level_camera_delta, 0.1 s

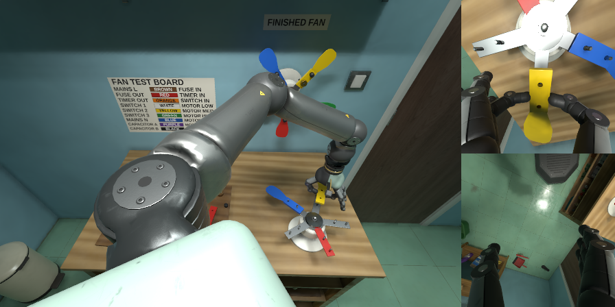R 537 334 -121, 0 100 0, -44 0 90, 126, tips 0 -75 145, 23 74 147, 0 74 147, -23 74 147. L 348 648 468, 4 100 -1, -89 3 46, 25, tips 0 24 128, 23 -80 144, 0 -18 130, -23 -80 144. Base. Head 64 42. Camera 787, 0 67 74, 100 0 0

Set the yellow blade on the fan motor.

R500500500500500500500 L500503501500500500485t500494498i500500500m500509496r500500500 B500500500
